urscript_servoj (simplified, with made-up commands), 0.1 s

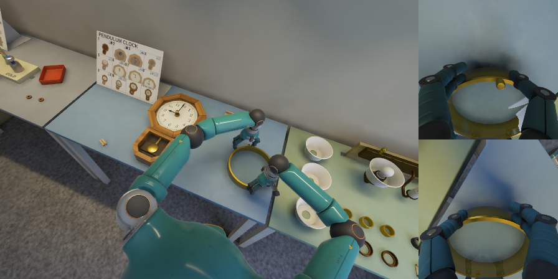R joints 92 46 -60 104 81 -97 -64, 473 -77 42, -1 0 -100, -76 65 1, 76, tips 0 -46 145, 12 43 146, -12 50 146. L joints 104 31 -67 51 -99 90 -13, 645 83 43, 1 1 -100, 58 -81 0, 76, tips 0 46 145, 12 -46 147, -12 -49 146. Torso joints 407. Base. Camera 31 14 907, 52 23 -82, 50 -86 7
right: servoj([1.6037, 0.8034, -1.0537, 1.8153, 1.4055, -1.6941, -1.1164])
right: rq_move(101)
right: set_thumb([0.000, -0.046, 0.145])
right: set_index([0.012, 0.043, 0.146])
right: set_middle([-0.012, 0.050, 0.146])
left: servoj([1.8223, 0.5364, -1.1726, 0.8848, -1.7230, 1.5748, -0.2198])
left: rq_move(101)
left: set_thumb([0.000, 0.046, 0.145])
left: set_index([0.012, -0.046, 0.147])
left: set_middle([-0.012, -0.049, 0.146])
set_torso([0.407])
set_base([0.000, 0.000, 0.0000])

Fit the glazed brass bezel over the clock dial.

right: servoj([1.6008, 0.8102, -1.0515, 1.8243, 1.4026, -1.6911, -1.1092])
right: rq_move(104)
right: set_thumb([0.000, -0.047, 0.145])
right: set_index([0.012, 0.046, 0.146])
right: set_middle([-0.012, 0.046, 0.146])
left: servoj([1.8232, 0.5344, -1.1709, 0.8802, -1.7174, 1.5741, -0.2304])
left: rq_move(102)
left: set_thumb([0.000, 0.047, 0.145])
left: set_index([0.012, -0.047, 0.147])
left: set_middle([-0.012, -0.047, 0.146])
